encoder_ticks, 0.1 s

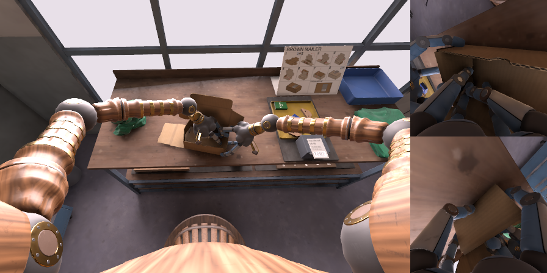R joints 57 71 -127 99 92 -25 -44, 600 -139 37, 15 60 -78, 18 76 62, 43, tips 0 -26 182, 86 5 182, 0 37 128, -84 5 181. L joints 27 66 -112 84 90 -45 -5, 610 -77 42, -11 -48 -87, -55 76 -35, 0, tips 0 -28 160, 29 -4 189, -2 -35 189, -31 -4 190. Torso joints 481. Base. Head -2 59. Camera 102 -2 910, 52 -2 -85, -3 -100 0
2698,2859,599,3170,3097,1764,1544,43,0,-26,182,86,5,182,0,37,128,-84,5,181,2354,2801,770,3009,3073,1536,1995,0,0,-28,160,29,-4,189,-2,-35,189,-31,-4,190,481,0,0,2048,2028,2715

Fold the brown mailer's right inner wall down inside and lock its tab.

2697,2845,597,3155,3104,1764,1525,40,0,-25,182,70,0,183,0,33,132,-69,1,182,2347,2798,771,3004,3072,1538,1999,0,0,-29,158,34,-6,190,-1,-34,190,-32,-4,190,480,0,0,2048,2028,2715
